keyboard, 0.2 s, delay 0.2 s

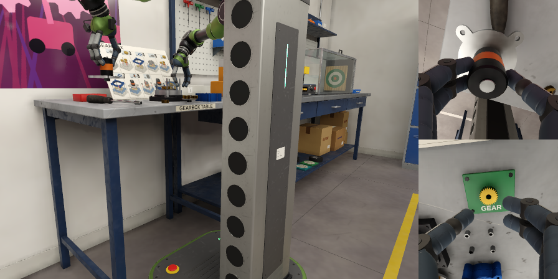R -145 -8 1384, 0 100 0, 67 0 74, 32, tips 0 -25 145, 12 24 147, -12 24 146. L -354 -79 936, 0 100 0, 45 0 89, 33, tips 0 26 145, 12 -23 146, -12 -25 146. Base. Camera 918, 0 20 98, 100 -1 0

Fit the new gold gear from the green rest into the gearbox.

R> x1 L> x14
